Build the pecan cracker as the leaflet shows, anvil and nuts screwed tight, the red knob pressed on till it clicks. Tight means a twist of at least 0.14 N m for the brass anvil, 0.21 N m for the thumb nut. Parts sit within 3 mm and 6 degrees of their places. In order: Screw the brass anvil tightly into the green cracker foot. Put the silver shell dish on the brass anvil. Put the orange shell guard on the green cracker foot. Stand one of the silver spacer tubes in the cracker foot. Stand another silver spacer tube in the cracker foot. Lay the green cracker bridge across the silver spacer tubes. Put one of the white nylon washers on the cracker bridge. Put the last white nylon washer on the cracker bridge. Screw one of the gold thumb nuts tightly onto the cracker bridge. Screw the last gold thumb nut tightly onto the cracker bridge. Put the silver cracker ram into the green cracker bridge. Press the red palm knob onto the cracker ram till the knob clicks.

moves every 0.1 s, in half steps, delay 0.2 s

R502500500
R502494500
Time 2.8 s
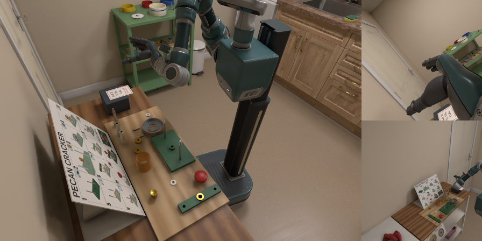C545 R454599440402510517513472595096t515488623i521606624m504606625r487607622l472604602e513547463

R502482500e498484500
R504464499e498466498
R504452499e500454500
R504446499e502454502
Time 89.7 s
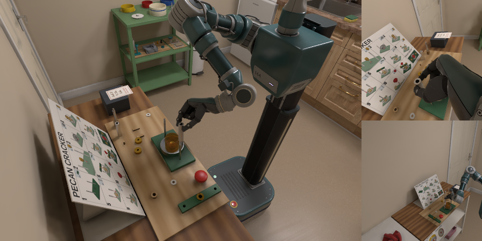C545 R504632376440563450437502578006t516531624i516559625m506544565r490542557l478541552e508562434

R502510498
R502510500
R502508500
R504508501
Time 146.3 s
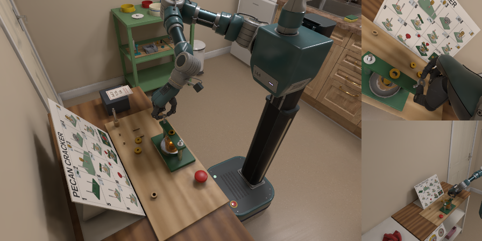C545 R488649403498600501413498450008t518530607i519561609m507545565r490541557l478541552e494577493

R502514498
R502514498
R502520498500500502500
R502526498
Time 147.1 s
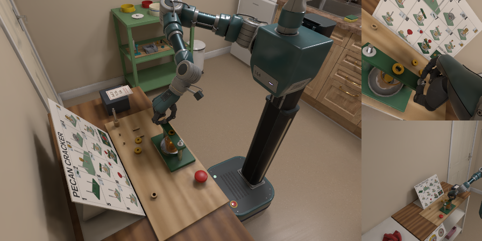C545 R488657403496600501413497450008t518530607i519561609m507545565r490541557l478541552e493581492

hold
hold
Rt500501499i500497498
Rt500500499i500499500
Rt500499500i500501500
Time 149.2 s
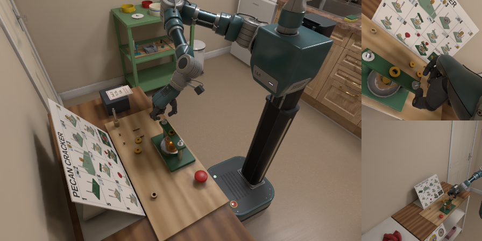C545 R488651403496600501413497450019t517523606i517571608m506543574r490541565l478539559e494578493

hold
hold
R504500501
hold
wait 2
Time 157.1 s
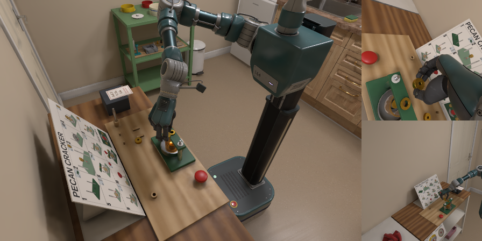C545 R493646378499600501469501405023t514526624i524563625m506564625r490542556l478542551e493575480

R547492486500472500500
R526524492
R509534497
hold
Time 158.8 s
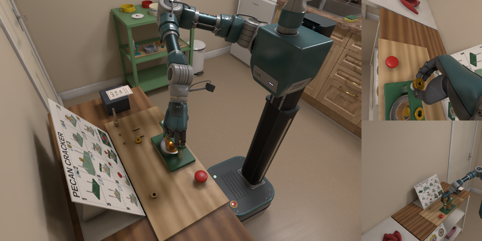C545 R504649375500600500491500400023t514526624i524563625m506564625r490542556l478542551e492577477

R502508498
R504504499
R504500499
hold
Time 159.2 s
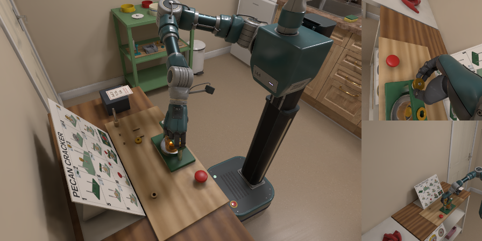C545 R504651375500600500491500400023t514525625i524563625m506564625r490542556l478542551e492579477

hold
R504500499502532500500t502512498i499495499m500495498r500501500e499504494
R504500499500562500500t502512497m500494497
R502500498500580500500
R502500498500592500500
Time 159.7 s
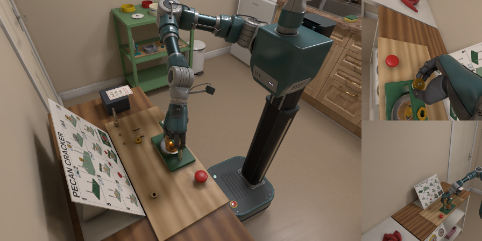C545 R504651375500600500484501401023t514526624i524563625m506564625r490543556l478542551e491579477

R502500498500604500500
R502500498500608500500
R502500498500610500500
R504500501500610500500e520504402
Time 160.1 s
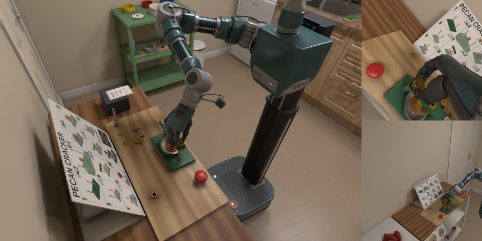C545 R504651375501600500428501431023t514526624i524563625m506564625r490543556l478542551e492580467

R504500501500610500500
R504500501502608500500
R506502501502608498500t504511498i499494498e536492415
R506502501502608498500e543464422
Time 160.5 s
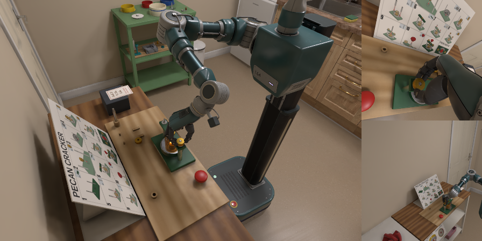C545 R504651375500600499400500502023t513526624i524563625m506564624r490543556l478542551e495581448

R506500501500610498500e538476434
R506500499500610498500e516542456
R506502501500610498500
R506502503500610498500
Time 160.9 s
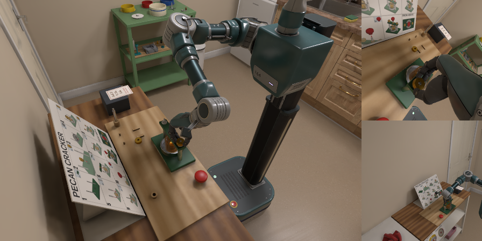C545 R504651376500600499430500571023t515526624i524564625m506564624r490543556l478542551e502578433

R506500501500608498500e507522485
R506500501500608498500
R506500501500608498500
R506502501500608498500t500511497m500495498e488502520
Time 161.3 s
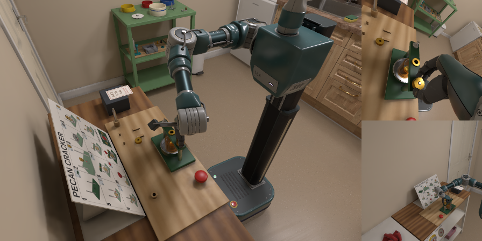C545 R504651376500600500500500600023t516526625i524564625m506563624r490543556l478542551e503587429

R504502501498608498500e482486533
R504500501498608500500
R504500501498608498500
R504500499498608498500e464514585
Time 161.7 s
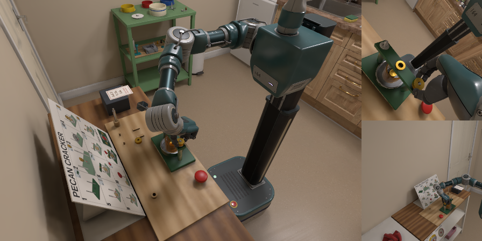C545 R504651376500600500570500571023t516525625i524563625m506562624r490543556l478542551e501588433

R502500498498608500500
R502500498500608500500
R502498498498608500500
R502498498498608500500
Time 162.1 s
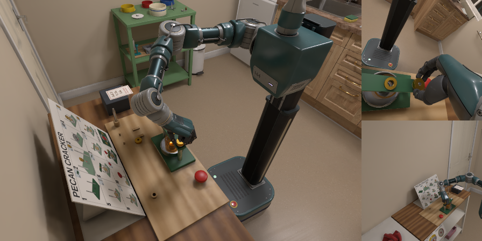C545 R505651376500600500600500501023t515525624i524562625m506563624r490543556l478542551e494589449

R502498498498606500500
R503498496498604500500e508430558
R502498498498594502500
R502496498498558502500
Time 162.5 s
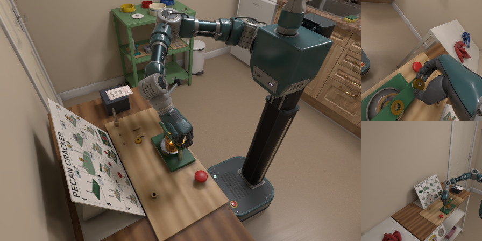C545 R505652375500600501572500431023t514525624i524562625m506563624r490543556l478542551e491583468

hold
hold
Ri499496499
R504498499t501506499i500498499m500498499
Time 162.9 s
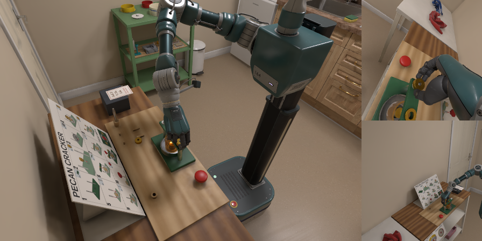C545 R504652375501600500535500406023t514525624i524562625m506563624r490543556l478542551e494570472

R504498499500496502500t499500500i500499500m500501500
R504498499500488500500t500499500i500501500
R502498500500474500500t500498500i500502500m500502500
R502502500500446502500t500499500i500503500m500502500
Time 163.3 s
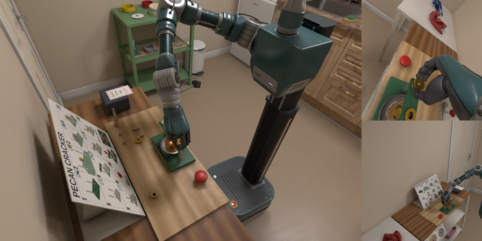C545 R504652375500600500536500407024t514524624i524563625m506564624r490543556l478542551e494570472

R502502500502418502500t500497500i500504500m500503500
R502502500502400500500t500497500m500503500
R502500498502392500500t500498500i500505500m500503500r500499502l500499501
R504502499502388500500t501501500m500503501r500498503l500498504
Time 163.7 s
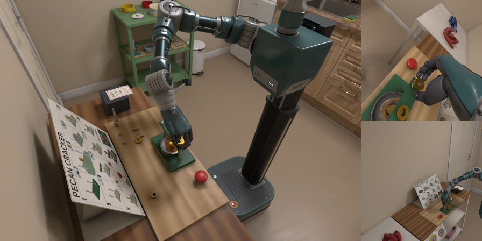C545 R504651375499600500567500426029t514522625i524566625m506566624r490543556l478542551e491581469

R506500499502388500500i500503500m500503501r500497505l500499503
R506500499502388500500r500499506l501499505
R504500501502386502500i500501500
R504500499502386502500r500500504l500500503
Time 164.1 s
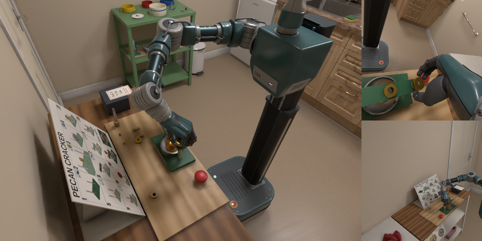C545 R504651375500600499600500495034t514521625i524570625m506570625r490541559l478540554e493589451

R502500498503388505500l500500502
R502500500503388505500e533498439
R502498500501388504500r500500501
R502498500501386504500l500500501
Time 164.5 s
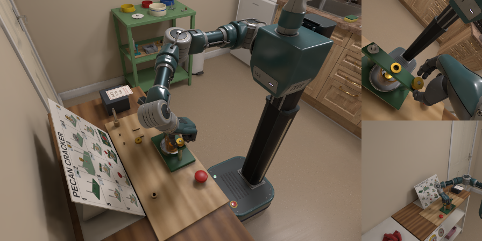C545 R505652375501600499572500569035t514522625i524571625m506571625r490540565l478540558e501590433

R502498500501386504500e511480486
R502500498502388502500e500492502
R502498498500388502500l501499501
R502498498500388502500
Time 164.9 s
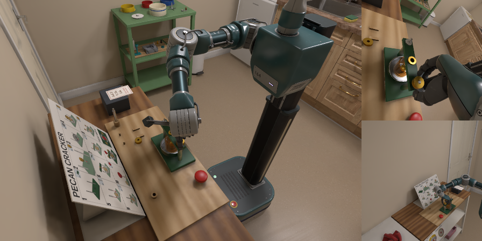C545 R504652375501600500500500600035t514522625i524571625m506571625r490540566l478540559e504587428

R502498500500388502500e490450533
R502498500500388502500
R502498500500388502500
R502498500500388502500
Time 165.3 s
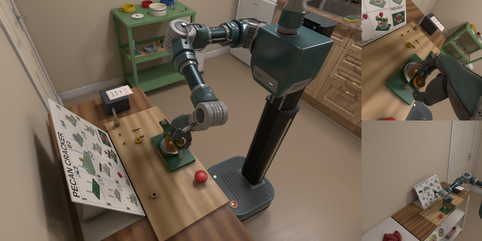C545 R504652375501600500427501569035t514522625i524572625m506571625r490540566l479539560e502581433

R502498500500390502500
R502498500500390502500
R502498500500388502500
R502498500500388500500
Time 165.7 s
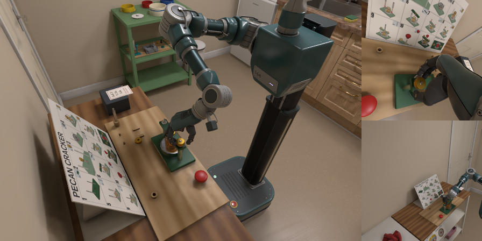C545 R504651375500600500400500495035t514522625i524572625m506571625r490540566l479539560e497574447

R502500500500390500500
R502500500500398500500
R502500500500406500500e501486551
R500500498498422500500
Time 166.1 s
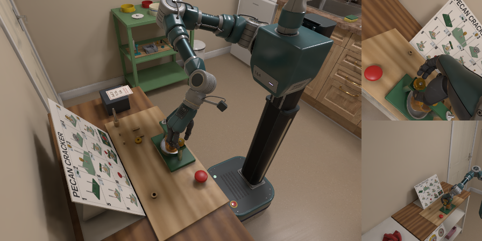C545 R505652375500600501435501424035t514522625i524572625m506571625r490540566l479539560e493573467

R498502498498446500500
R498504500498470500500
hold
R502500500500498500500
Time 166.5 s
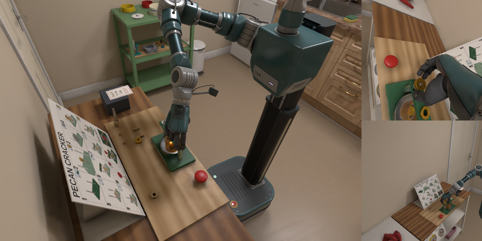C545 R505652375500600500488500401035t514522625i524572625m506571625r490540566l479539560e493571474

hold
hold
Rt501506500i500495500m500495500
hold
Rt500506500i500495500m500495500
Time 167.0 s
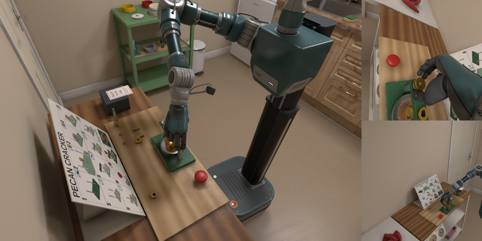C545 R505652375500600500491500400035t514522625i524571625m506571625r490540566l479539560e493571475

Rt500500499i500495500m500495500
R502500498500502500500i500495500m500499500
Ri500495500
Rt500501500i499500500m500498499
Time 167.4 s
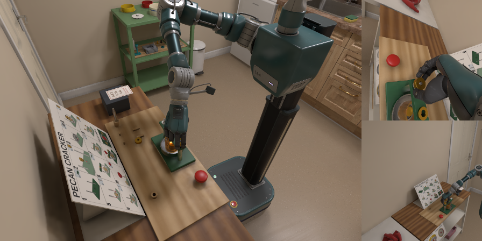C545 R504652375500600500490500401026t515525624i524564625m506566626r490540566l479539560e493571475

R504500501500506500500t501506500i499499500m500496499r500500499l500500499
R504502501502530500500t501509499i499497499m500495499r500500497l500500497e491532504
R504500501502556500500e488546500
R502500500500574500500t501509498i499495498m500493498r500500497l501500497
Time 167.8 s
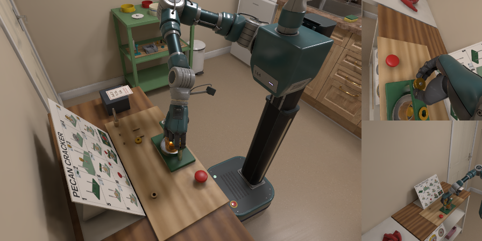C545 R505652375500600500486500401024t515526624i524564626m506566626r490540565l479539559e493571475

R504500499498590500500t501509498i499494498r500500497l501501497
R504500499498602500500t501510498i499493498m499492497
R504500499500608500500m499492497r500500497l500500498e511500408
R504500499500608500500r500500497l500500498
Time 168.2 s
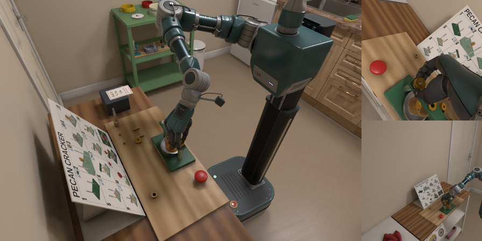C545 R504652375501600500435500424023t514527624i524564625m507566626r491540561l479539555e492578471

R504500499502608500500l500500498
R506500501502608498500
R506500501502608498500t502510497r499501498l500501498
R508502501502608498500e531508418
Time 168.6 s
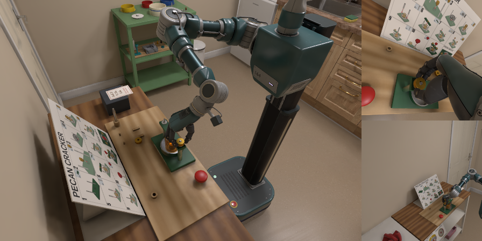C545 R504652375500600499400500491022t514527624i524563625m506566626r491540558l479540553e494579452

R508502499502608498500e538482424
R508500499500608498500e534492435
R508500499500608498500r500502499l500501499e516546458
R506500501500608498500e507564471
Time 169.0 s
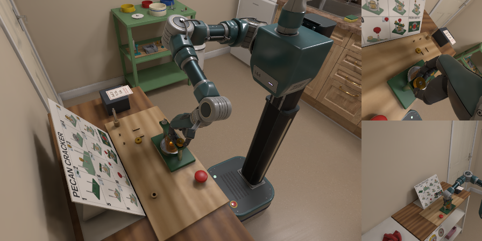C545 R504652375500600500423500564022t515527624i524564625m506565625r490541557l479541551e501580436

R506502501501608496500e511536474
R508500499500608498500
R506500499498608498500
R506502499498608498500e492524509
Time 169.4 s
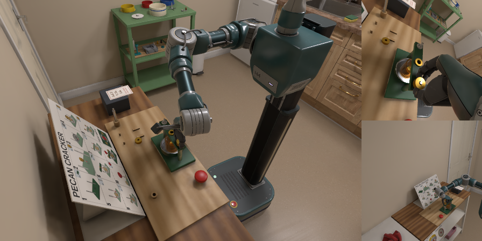C545 R504652376500600500490500599022t516527624i524564625m506564625r490543556l478541551e503587429

R506500499498608498500t498511498m500495498e488500520
R506500499498606500500
R504500499498606500500
R504500499498608498500
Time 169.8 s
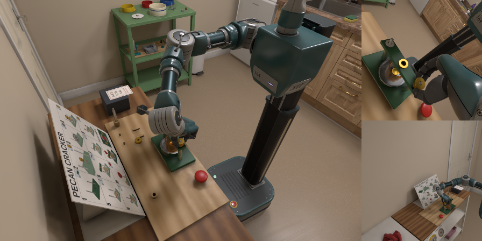C545 R504652376500600500562500578022t516526624i524563625m506564625r490543556l478541551e502590431

R504500499498608498500
R504500499498608500500e467496590
R502500498498608500500
R502500498498608500500
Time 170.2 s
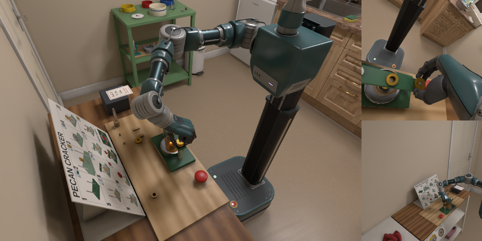C545 R504652376500600500599500512022t514526624i524562625m506564625r490543556l478541551e495591444

R502498498498608498500
R500498498498606500500
R501498496498602500500t503512497e505436562
R503498496498596500500
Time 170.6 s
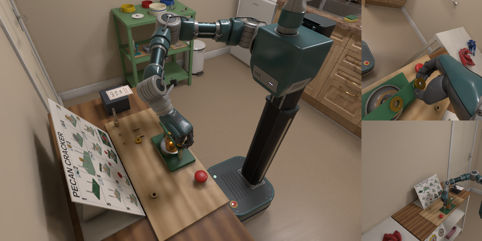C545 R505652376500600501579500439022t513526624i524562625m506565625r490543556l478541551e491587464

R502498498498562500500
R502498498498526500500
R502498498
hold
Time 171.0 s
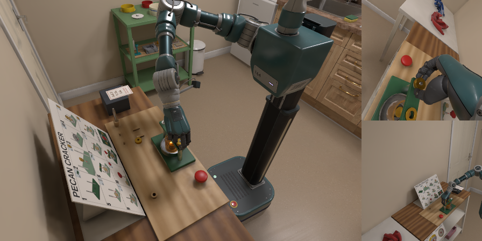C545 R505652376500600500535500406022t514527624i524563625m506565625r490543556l478541551e493572472

Rt502509498i499495499m500495499
Rt501503499i500498499m500498499
R502498498500498500500t500499500i500501500m500501500
R502498498500488500500t500499500
R502498500500476500500t500499500i500502500m500502500
R502500500500450502500t500498500i500502500m500503500
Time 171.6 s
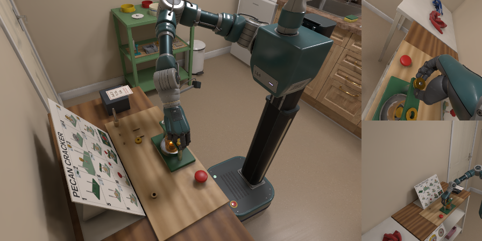C545 R505652376500600500536500407024t514525624i525563625m506565626r490543556l478541551e493572473

R502502500502422502500t500495500i500506500m500505500r500500501l500500501
R502502498502400500500t501497500i499507500m500505500r500500503l500499503
R504502499502392500500t501499500i499505500m500503500r500499504l501497504
R506500499502388500500r500498507l501498505
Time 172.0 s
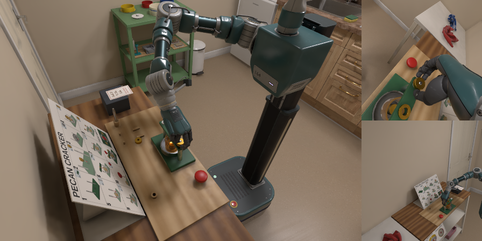C545 R504652376499600500565500424030t514523624i525567625m506569626r490543556l478542551e491582470

R506500499502388500500r500499504l500499503
R504500499502388500500r500501503l500500502
R502500498502386502500r500500502l500500502
R504500501502386502500r500499503
